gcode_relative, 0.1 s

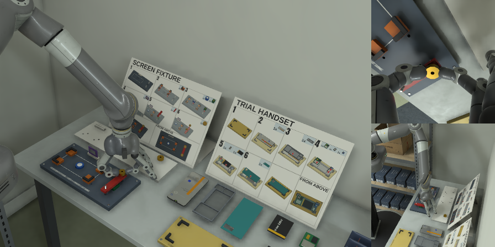R 501 -180 48, -1 0 -100, 56 -83 0, 18, tips 0 -23 157, 30 101 173, 0 19 159, -30 102 173. Base. Camera -378 -623 964, 79 21 -58, 31 -95 8

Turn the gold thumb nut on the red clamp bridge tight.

G91 G1 X-1.0 Y-0.5 Z0.1 A0.2 B-0.4 C-10.3 S2.9
